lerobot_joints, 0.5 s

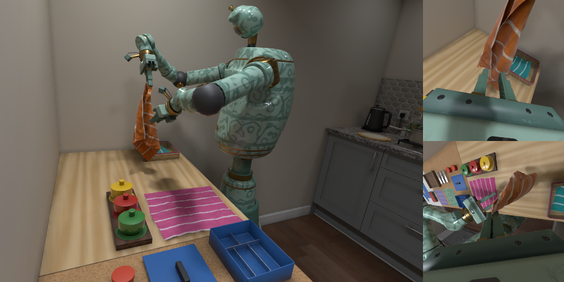R joints 73 13 -42 82 141 -139 94, 472 -31 431, -18 48 -86, 34 -79 -51, 2. L joints 72 46 -95 128 37 -53 73, 436 43 281, 56 -58 -59, -71 -70 1, 24. Torso joints 451. Base. Camera 352 1169 537, -15 -95 -28, -99 13 10
{"right_j1.pos": 73.1, "right_j2.pos": 13.5, "right_j3.pos": -41.5, "right_j4.pos": 82.0, "right_j5.pos": 140.7, "right_j6.pos": -139.5, "right_j7.pos": 93.6, "right_grip.pos": 2, "left_j1.pos": 72.4, "left_j2.pos": 45.7, "left_j3.pos": -94.6, "left_j4.pos": 127.5, "left_j5.pos": 36.9, "left_j6.pos": -53.1, "left_j7.pos": 73.2, "left_grip.pos": 22, "t1.pos": 451.1, "forward.pos": 0.0, "left.pos": 0.0, "turn_left.pos": 0.0}

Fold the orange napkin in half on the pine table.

{"right_j1.pos": 73.1, "right_j2.pos": 13.5, "right_j3.pos": -41.5, "right_j4.pos": 82.1, "right_j5.pos": 140.7, "right_j6.pos": -139.5, "right_j7.pos": 93.5, "right_grip.pos": 0, "left_j1.pos": 77.6, "left_j2.pos": 42.4, "left_j3.pos": -94.0, "left_j4.pos": 121.9, "left_j5.pos": 43.8, "left_j6.pos": -49.8, "left_j7.pos": 68.6, "left_grip.pos": 17, "t1.pos": 451.1, "forward.pos": 0.0, "left.pos": 0.0, "turn_left.pos": 0.0}
